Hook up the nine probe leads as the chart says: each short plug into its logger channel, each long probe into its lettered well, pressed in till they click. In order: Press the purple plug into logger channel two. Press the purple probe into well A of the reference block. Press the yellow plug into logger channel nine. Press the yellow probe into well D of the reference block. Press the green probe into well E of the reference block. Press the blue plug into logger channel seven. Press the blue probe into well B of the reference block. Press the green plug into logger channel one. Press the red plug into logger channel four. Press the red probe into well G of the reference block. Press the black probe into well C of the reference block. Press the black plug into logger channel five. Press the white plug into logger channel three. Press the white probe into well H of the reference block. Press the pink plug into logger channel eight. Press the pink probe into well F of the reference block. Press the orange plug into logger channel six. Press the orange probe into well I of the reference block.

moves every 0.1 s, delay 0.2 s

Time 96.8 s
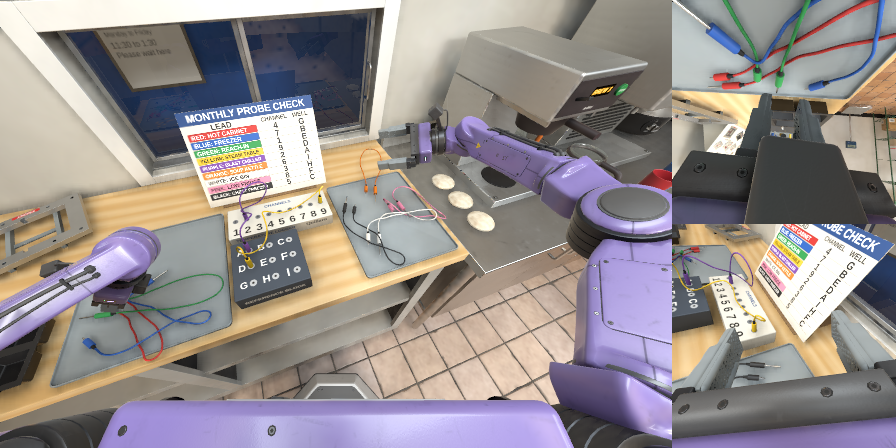C551 R528593391406528518508468595094e596562300 L372630299432572486517497401027e364576237 E500552

L497503500501499506500
L498501499
hold
hold
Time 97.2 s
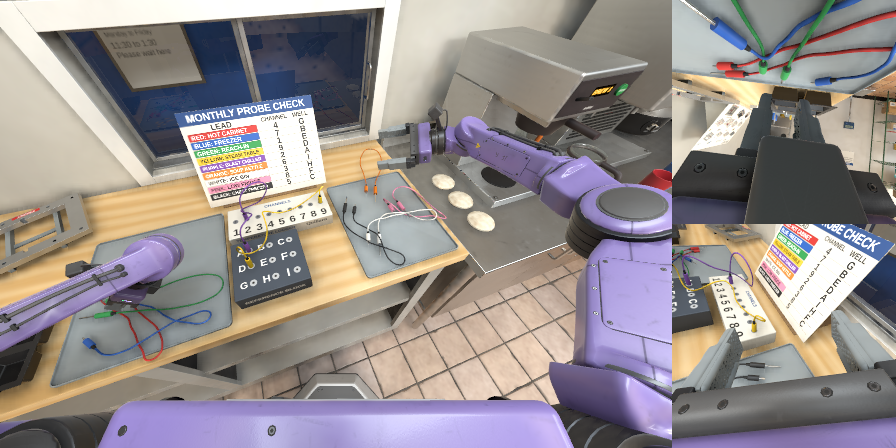C551 R528593392406528518508468595094e596562301 L372631299425564486519500402027e365576241 E500552

hold
L490503498500501500491
L480508495
L468516492
L464521491500502500500
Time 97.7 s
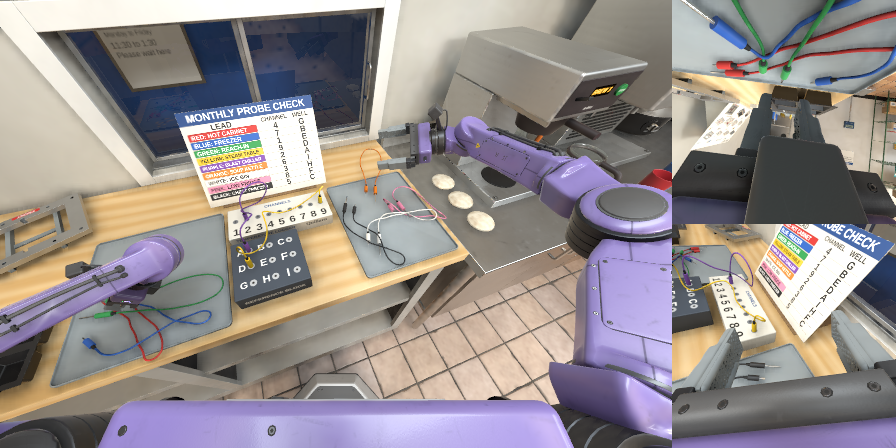C551 R528593392406528518508468595094e595562301 L370632299425564486518500402018e364577238 E500552

L468524493
L476524495
L485521497
L492518498500501499500
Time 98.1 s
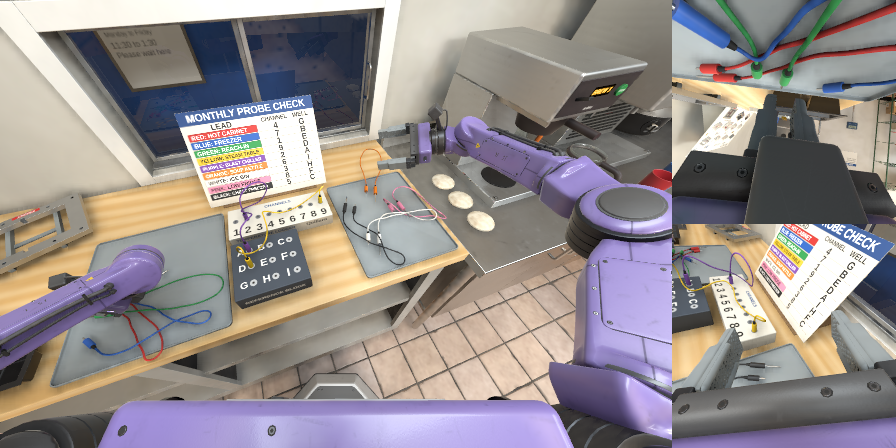C551 R528593392406528518508468595094e596563301 L358639296424564487517500401018e365578232 E500552

L496513499
L499508499
L500504499
L500503499500500500500
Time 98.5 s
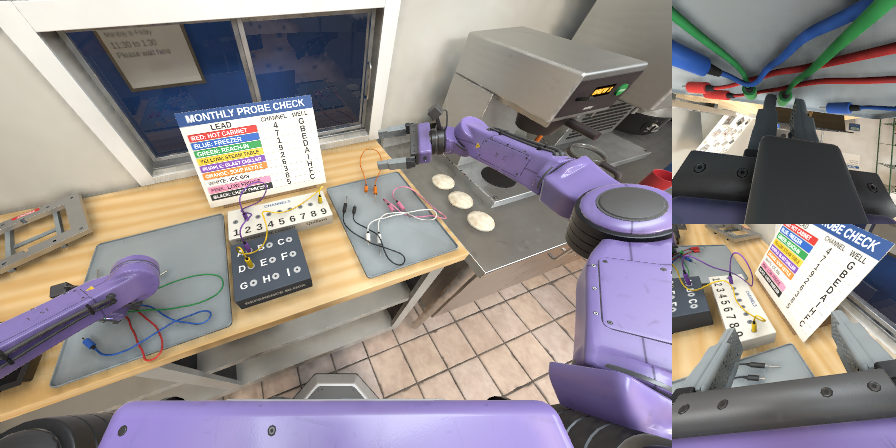C551 R528593392406528518508468595094e596562301 L355645295425565487516500401017e365578231 E500552

hold
hold
hold
L500503499499500499482
hold
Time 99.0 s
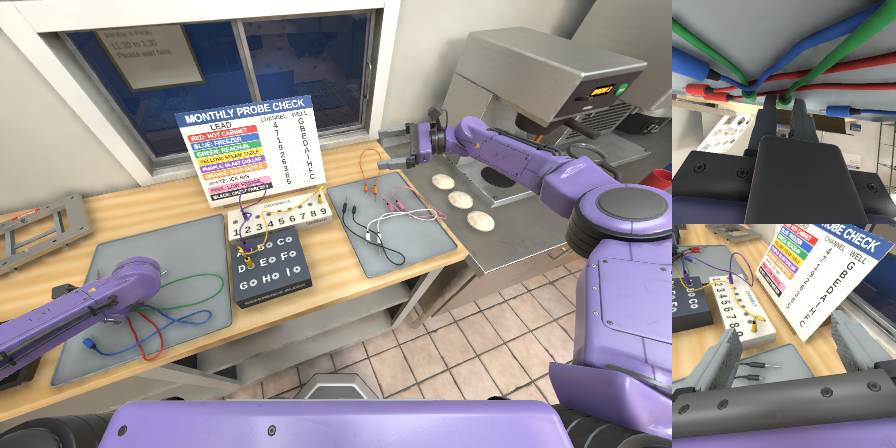C551 R528593392406528518508468595094e595563301 L355645296424564488516500401018e365578232 E500552

hold
hold
hold
hold
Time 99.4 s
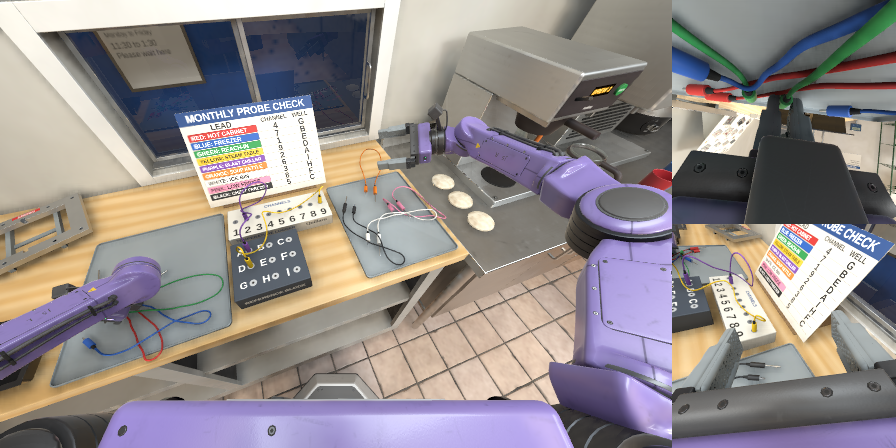C551 R528593392406528518508468595094e595563301 L355645296424564488516500401011e365578232 E500552

L500497499
L500491500499501498500
L502482503497507495500
L505475507494515491500
L510472511490524487500
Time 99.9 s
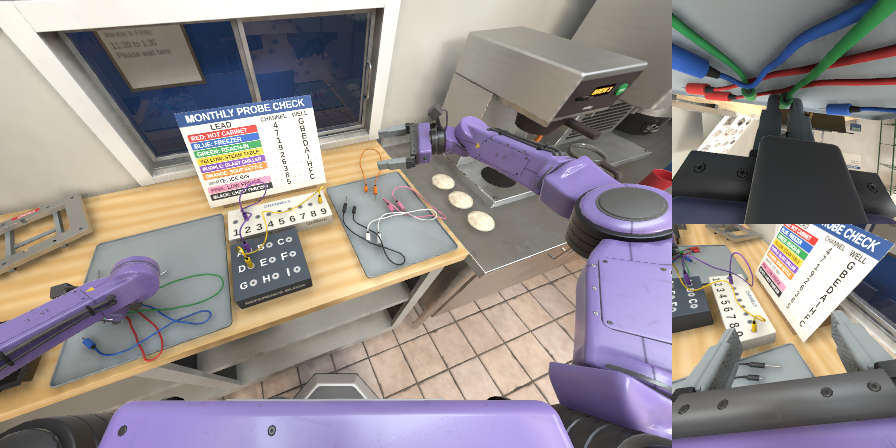C551 R528593392406528518508468595094e596562301 L355644295425565488515499401011e365578229 E500552

L515472516488530485500
L519473520487535485500
L522474523487537486500
L526474525488539488500
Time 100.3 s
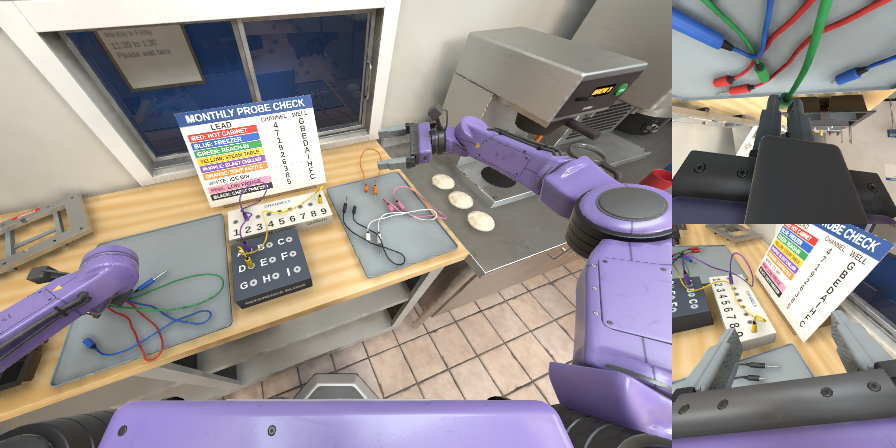C551 R528593392406528518508468595094e595563301 L359634300435576500484487402011e366579221 E500552

L530474525488541489500
L535473525489543492500
L538473525490544495500
L542473525491545498500
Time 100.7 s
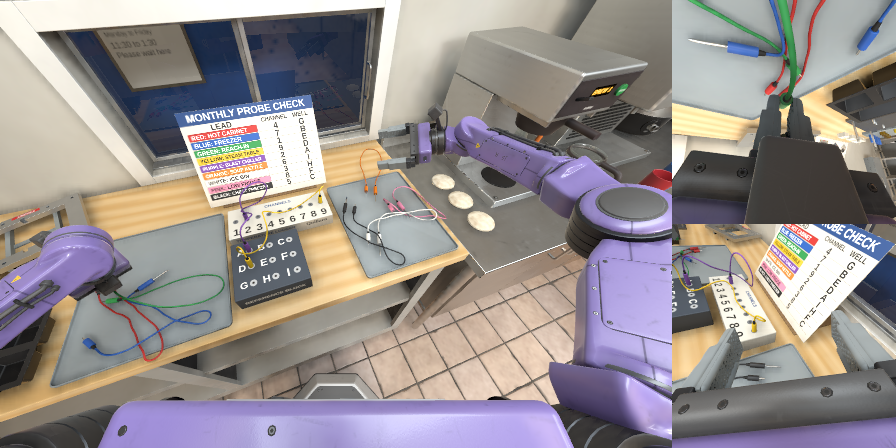C551 R528593392406528518508468595094e596562301 L370623310453587518433478429011e367580221 E500552

L545474525491546500500
L549475523491547503500
L552476522491548506500
L555477520492548510500
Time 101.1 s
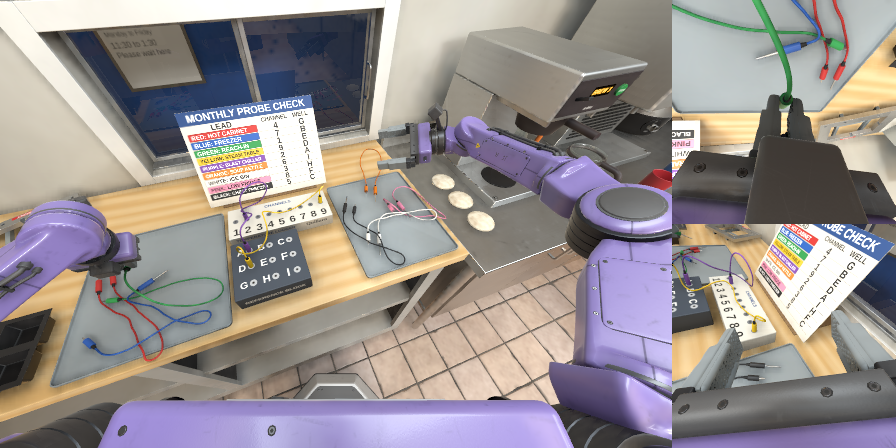C551 R528593392406528518508468595094e596562301 L386614319468590530406473479011e365579229 E500552

L558478518492548513500
L560481515491548516500
L561484513490547519500
L561488510489545522500
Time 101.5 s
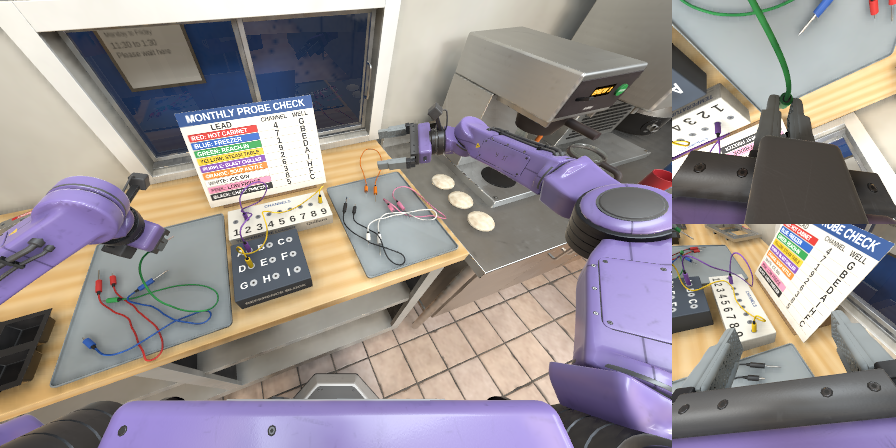C551 R528593392406528518508468595094e596562301 L406606325474589537417460538011e365573244 E500552

L561491507488543524500
L560495504486541525500e529473566
L557499501485539526500e538472564
L554503499483536527500e546472562
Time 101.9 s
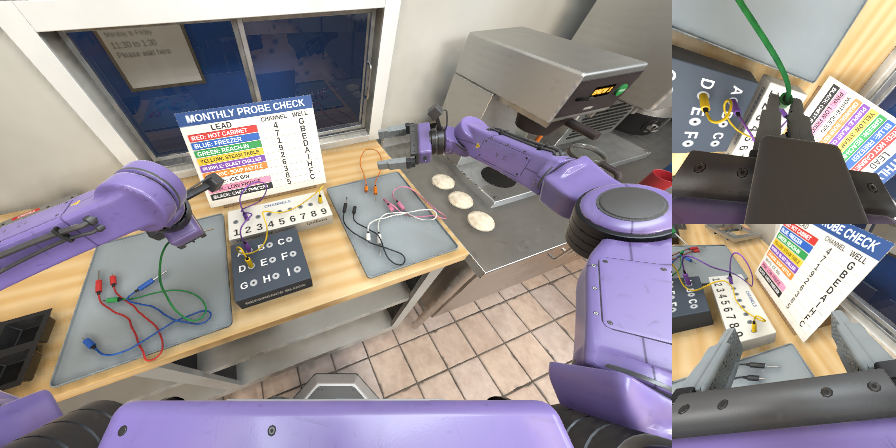C551 R528593392406528518508468595094e596562301 L425602328471587539456451576011e372562266 E500552

L550507497481533528500e554471558
L546512495479531528500e560475553
L542517495478528528500e562482547
L536524496480523524500
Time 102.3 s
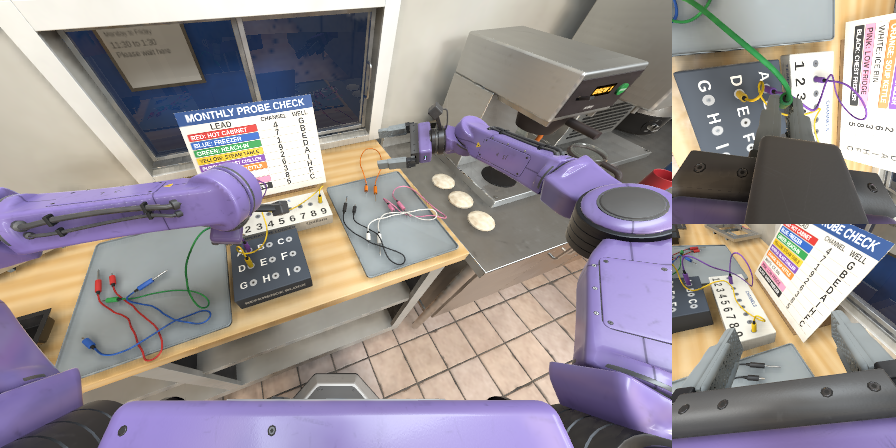C551 R528593392406528518508468595094e596562301 L444604328458583535510465593011e390551288 E500552

L529529499483518520500
L518529502489511512500
L509525504
L502517504
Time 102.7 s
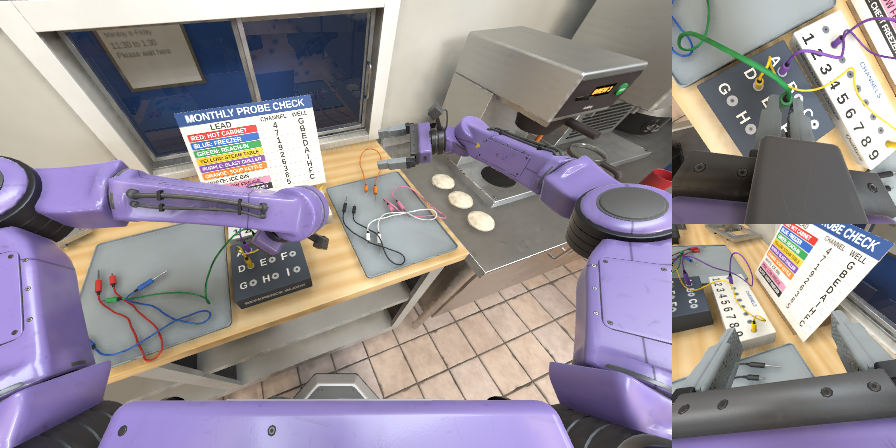C551 R528593392406528518508468595094e595562301 L457612327443576529542496591011e408551300 E500552

L499510503
hold
hold
hold
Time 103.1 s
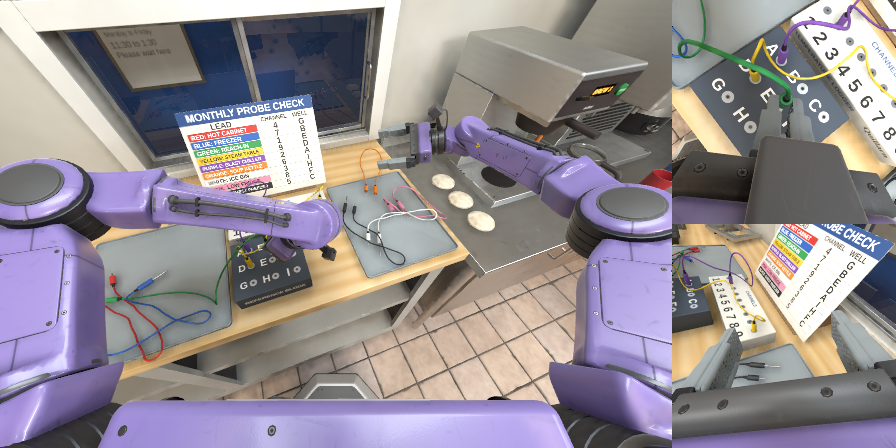C551 R528593392406528518508468595094e596562301 L458618328442576529544499590011e410554302 E500552

hold
L499503498
L498506496
L499508496
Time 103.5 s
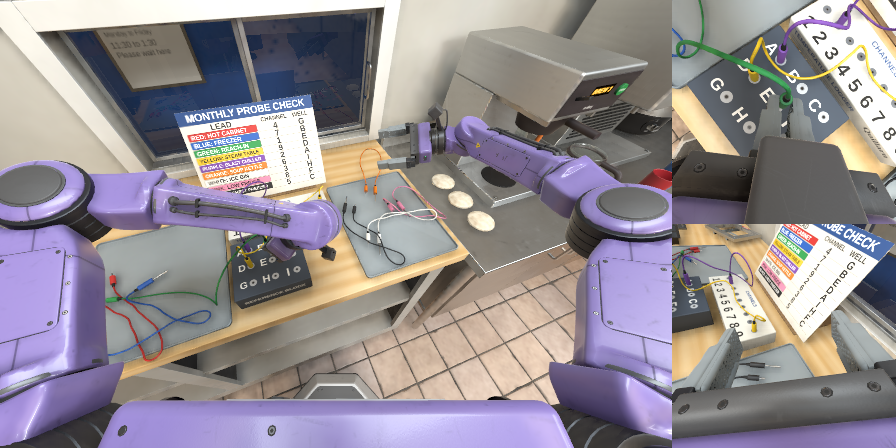C551 R528593392406528518508468595094e595562301 L458618328442576529544499590011e409555302 E500552

L500507498
L500507499
L500507500
hold
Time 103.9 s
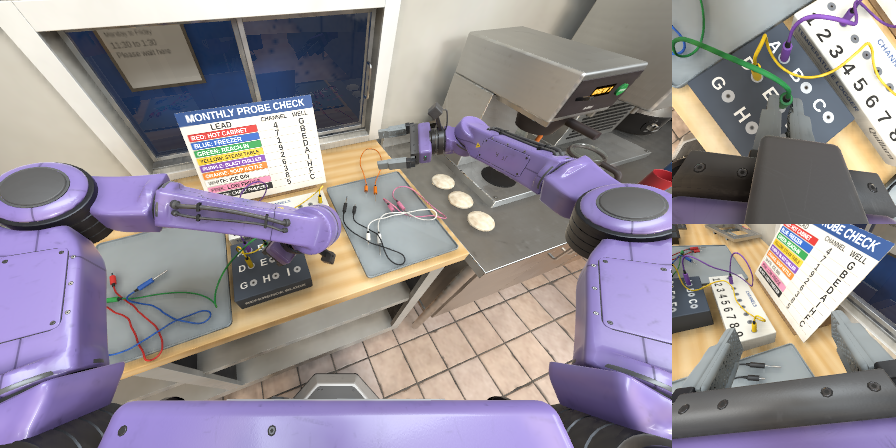C551 R528593392406528518508468595094e596562301 L458621327442576529544499590011e410556302 E500552

hold
hold
hold
L500500500
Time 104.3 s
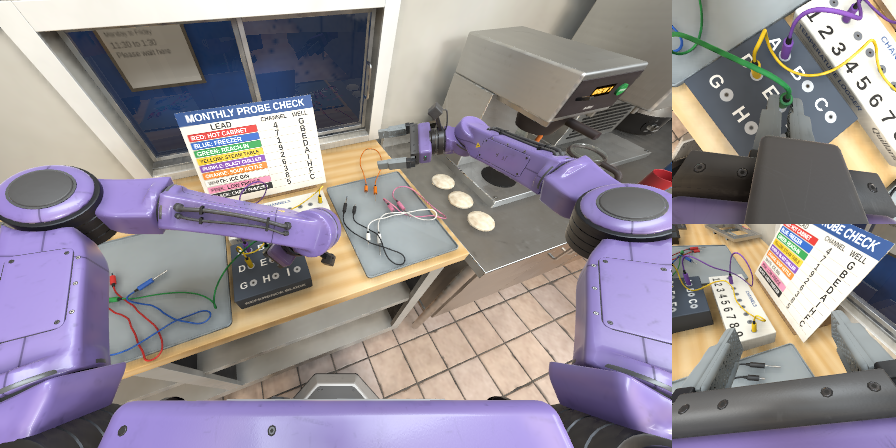C551 R528593392406528518508468595094e596562301 L458623327442576529544499590011e410557303 E500552

L500504500
L500512500
L500520500
L500523500e500519504
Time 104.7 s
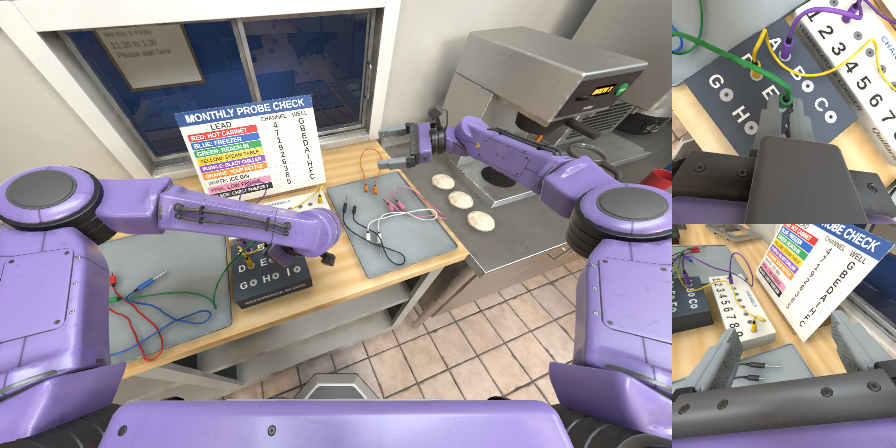C551 R528593392406528518508468595094e596562301 L458624328442576529544499590011e410558303 E500552

L500524499e500523504
L500521499e497520502
L500518499
L500513499
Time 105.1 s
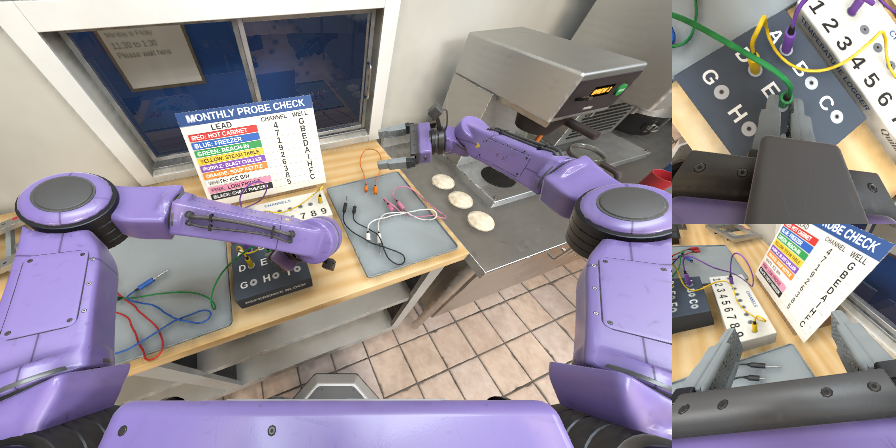C550 R528593392406528518508468594094e595563301 L458630328441575530544499590012e411563305 E500552

hold
hold
L500504499
L500500499
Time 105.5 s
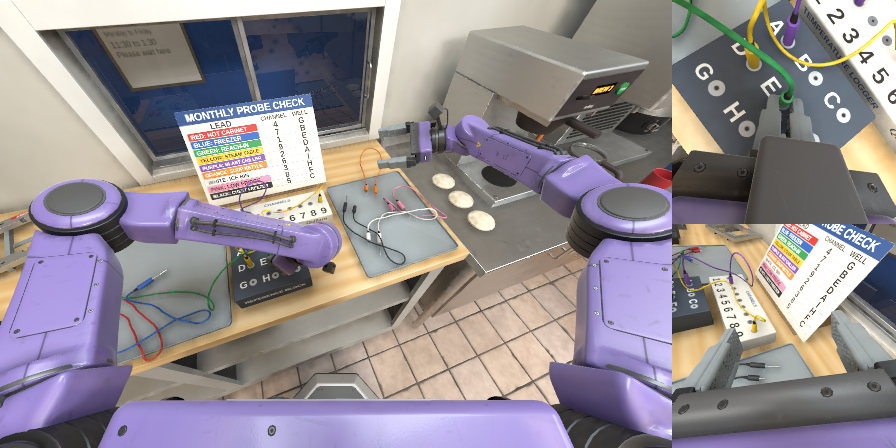C550 R528592392406528518508468594094e596562301 L458632328441575530544499590012e411564305 E500552

L500498499498500499510
L500496499499500499509
hold
L500497499
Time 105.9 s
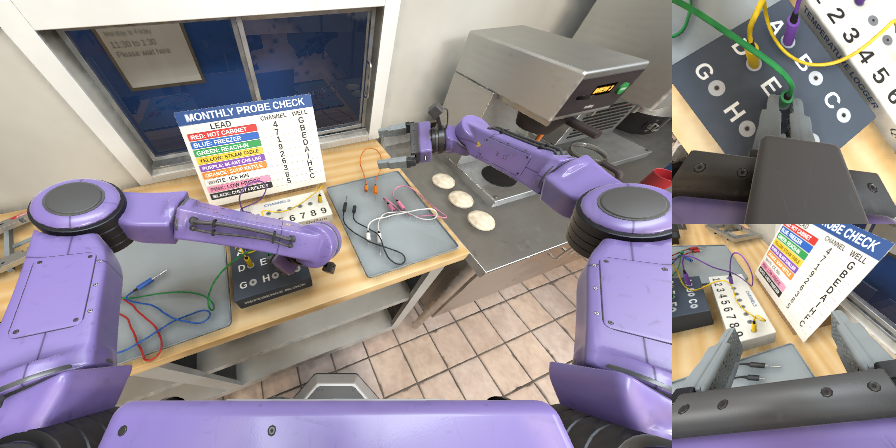C551 R528592392406528518508469595094e596562300 L458631327441576529544500590022e410564304 E500552

hold
hold
hold
hold
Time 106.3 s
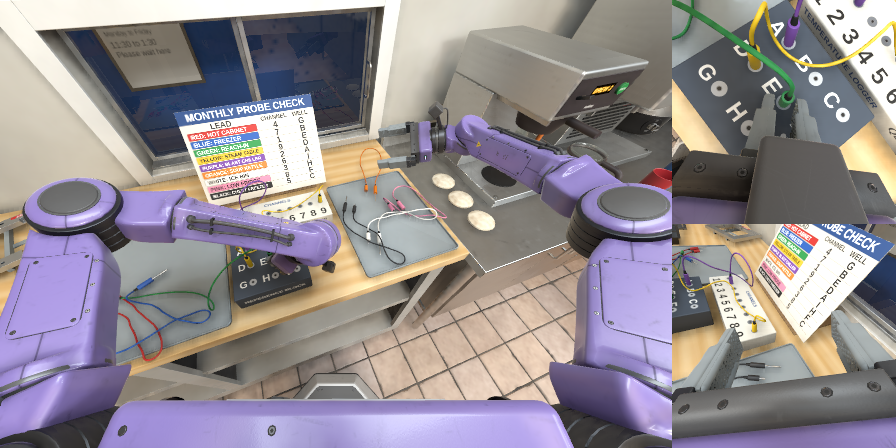C551 R528592392406528518508468595094e595562301 L458630327442576529544499590021e410563304 E500552

hold
L502496498
L505492497
L511485494
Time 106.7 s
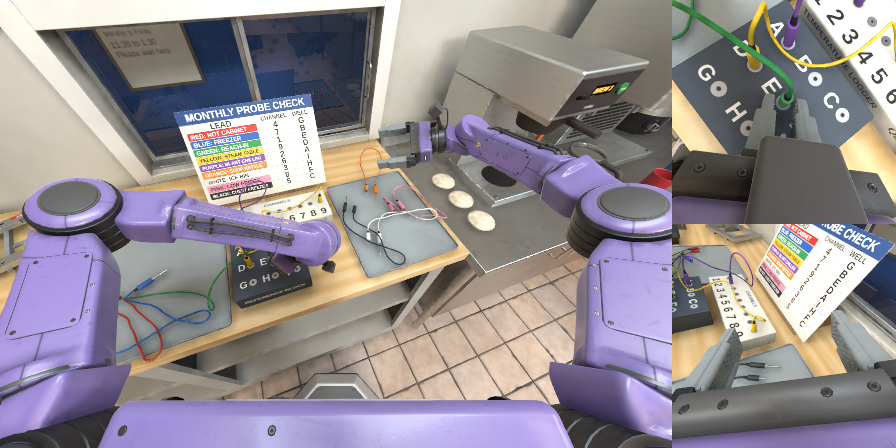C551 R528592392406528518508468595094e596562301 L458630327442576529544499590021e410563304 E500552

L515478492500500500506
L515467491501500499500
L510457491502501498500
L493449494504501497500
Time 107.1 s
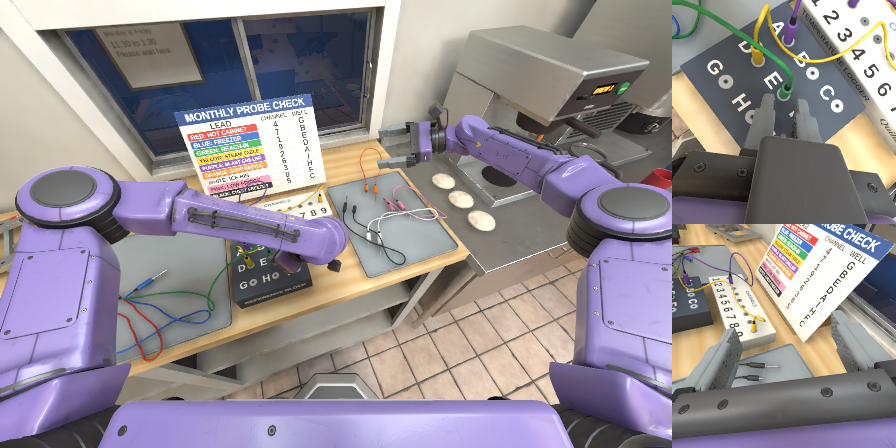C551 R528592392406528518508468595094e595562301 L462623325442576530544499590027e414556304 E500552

L474447496505502496500e462473473
L456451498505501496500e445484465
L445459497e439495460
L442475494499499501500
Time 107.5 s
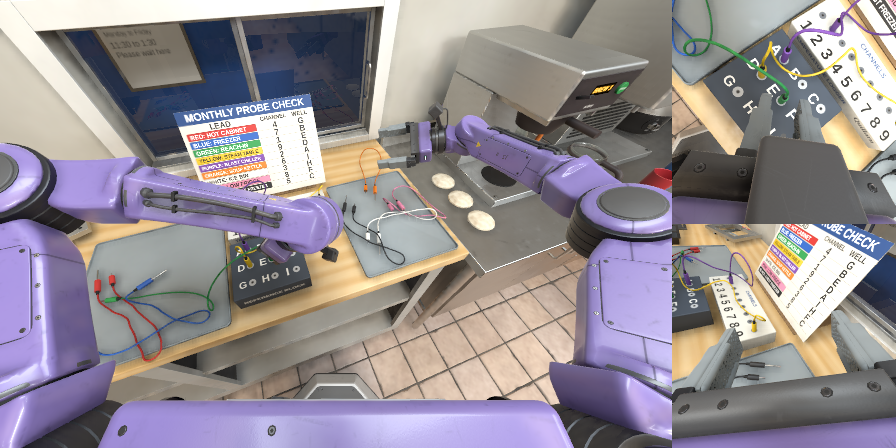C551 R528593392406528518508468595094e595562301 L453603323447577536546491588027e403546296 E500552

L447490492496498504500
L462501492494498505500
L478506494494498505500
L490505496496498504500
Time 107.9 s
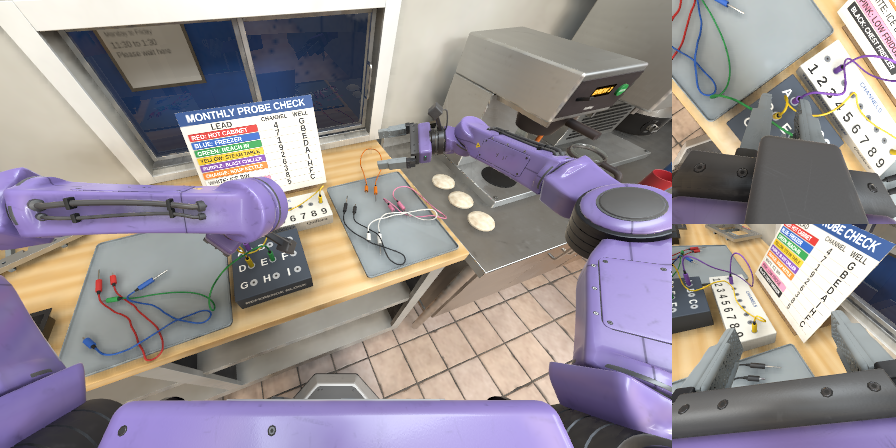C551 R528593392406528518508468595094e596562301 L438599321445577533545495589027e387548283 E500552

hold
hold
L500500500
hold
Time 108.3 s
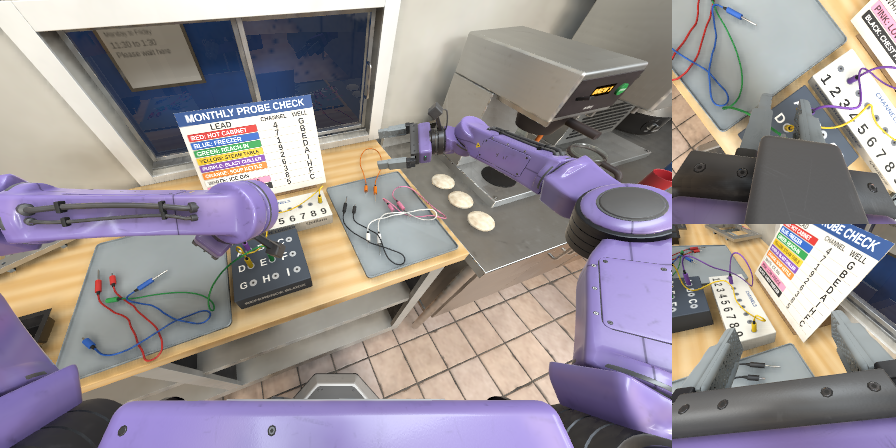C551 R528593392406528518508468595094e595562301 L435600320442576529544499590027e387547282 E500552

B500500501
B500500508
B500500522
R498500500 B500500539
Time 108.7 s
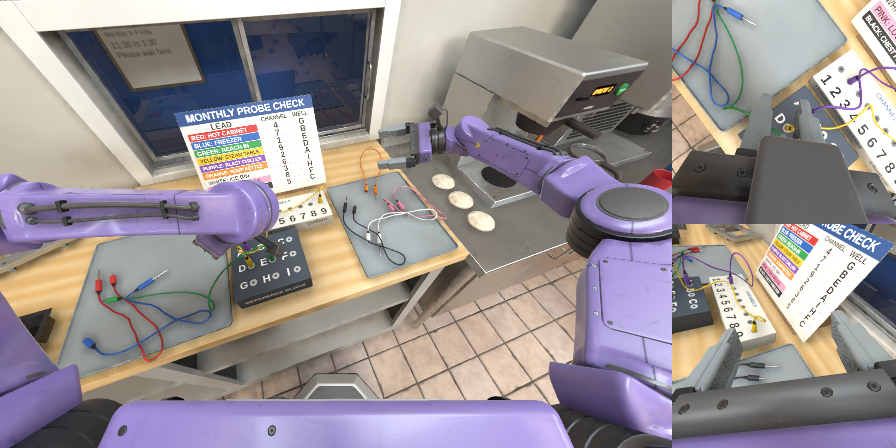C551 R528593392406528518508468595094e596562300 L435600320442576529544499590027e387547283 E500552

L497501499 B500500553
R495499500 L496501499 B500500563
B500500569
B500500572
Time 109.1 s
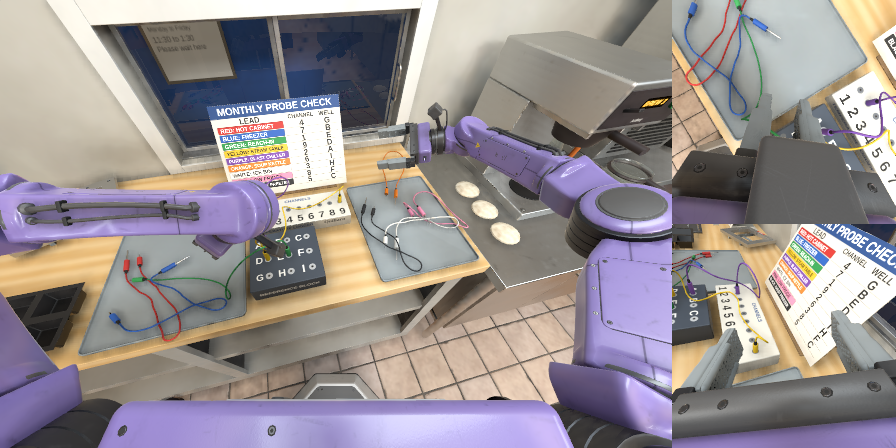C551 R527593392406528518508468595094e595562301 L435601320442576529544499590027e387547282 E500552

B500500571
B500500566
B500500556
B500500544
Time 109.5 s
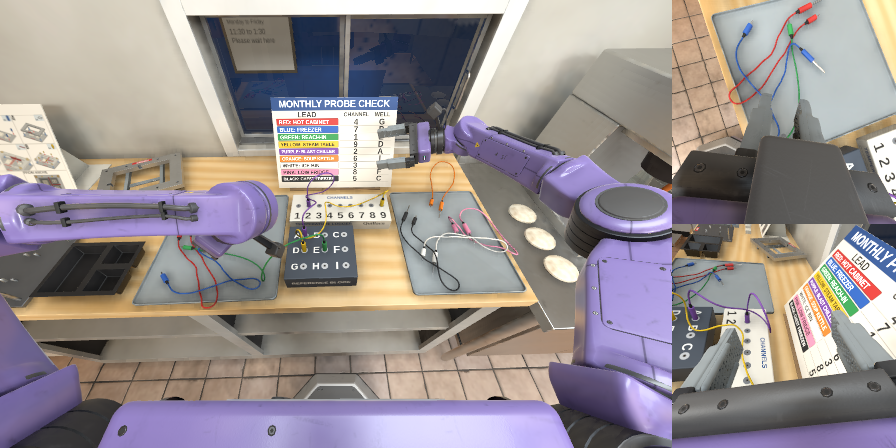C551 R527593392406528518508468595094e595562301 L435601320442576529544499590027e387547282 E500552

B500500529
R503500500 L502499500 B500500513
R504500499 L503499500
hold
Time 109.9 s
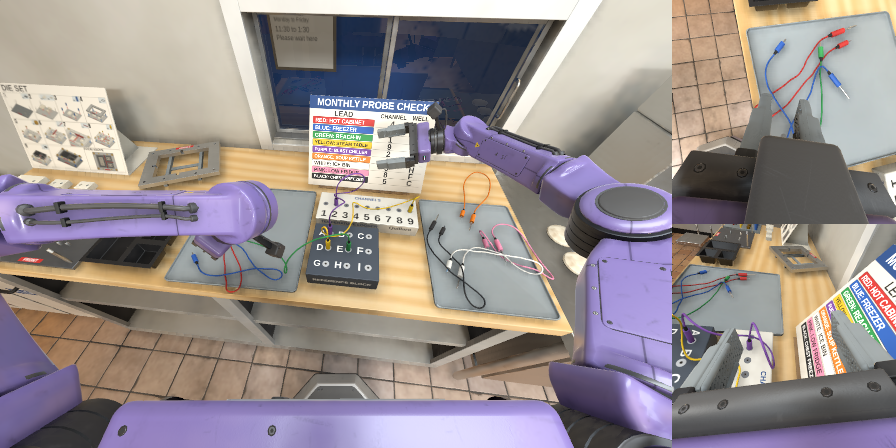C551 R527593392406528518508468595094e596562301 L435601320442576529544499590027e387547282 E500552

hold
hold
R499500500
hold
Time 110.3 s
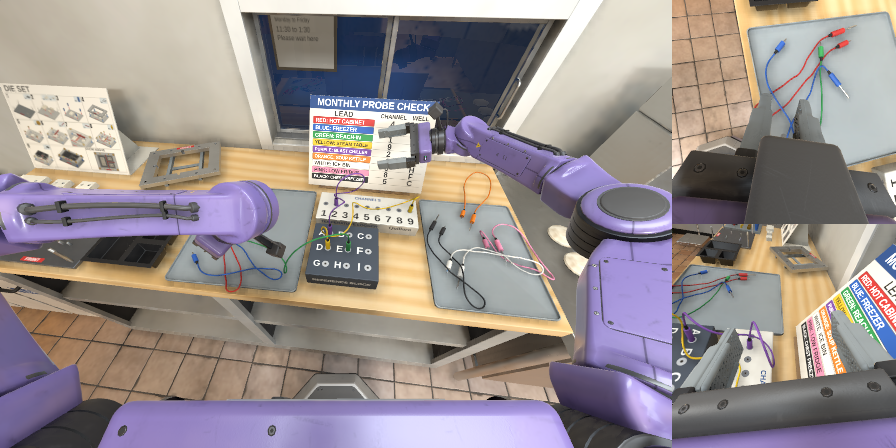C551 R528593392406528518508468595094e595562301 L435600320442576529544499590027e387547282 E500552

hold
hold
R507497497499501499500 L499499501504496498500
R516495493498503497500 L497499502508492495500
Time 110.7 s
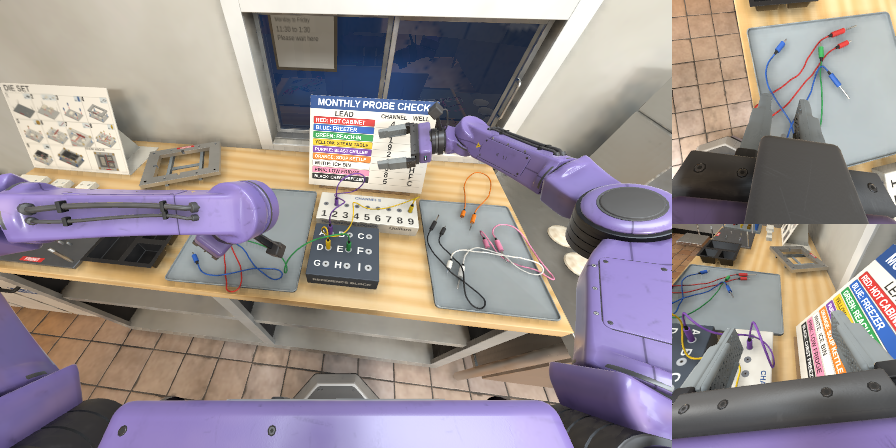C551 R528593392406528518508468595094e595562301 L435600320442576529544499590027e387547282 E500552

R533496486497506496500 L493502504517484490500
R548499479496508495500 L489506506524476486500
R559501475496508495500 L485511509530470483500
R562503473496508496500 L482515511531468481500
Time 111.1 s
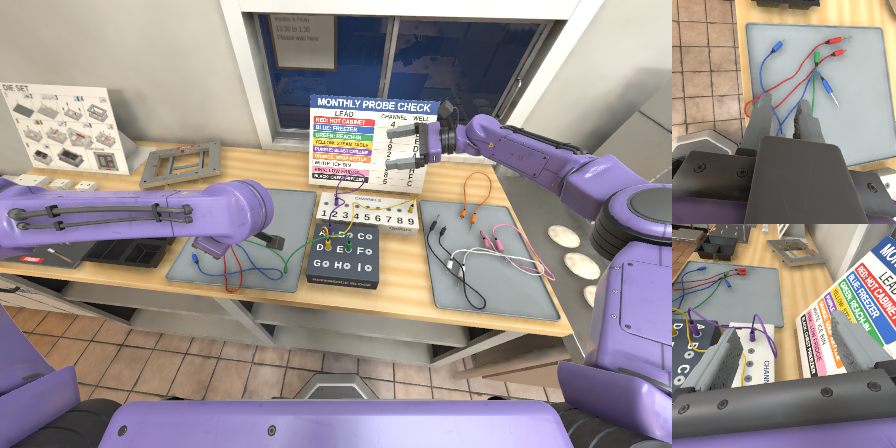C551 R538592387408533523513471595094e604558294 L433601321444576532526479594027e384549280 E500552

R563504474497508497500 L479518512532468480500
R562505474498508498500 L476520512531467480500
R563504474499509499500 L474521511531467479500
R563504474499509500500 L473521511531467479500e479530475
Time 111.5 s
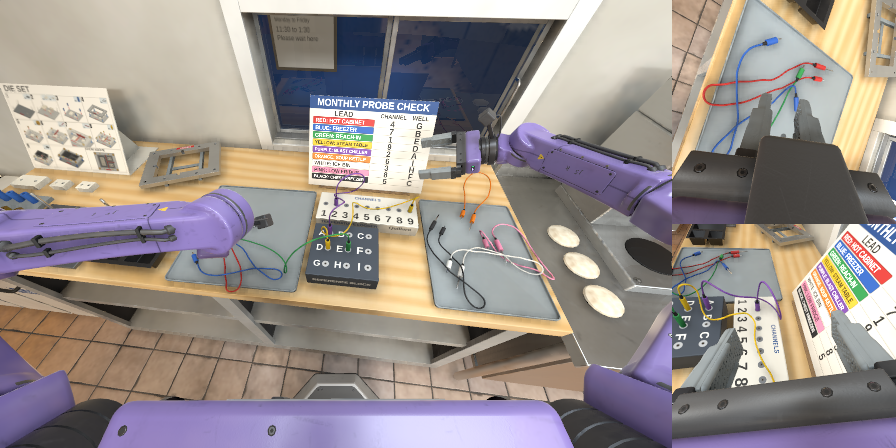C551 R560593378413537531522474594094e617556279 L426607325448575540480443580027e377556273 E500552

R564504474500509502500 L473521511531468478500e482529473
R563504475501509504500 L472520511531468478500e483526471
R559503478502510505500 L471520511531468478500
R551501482502510506500 L471520510531468477500
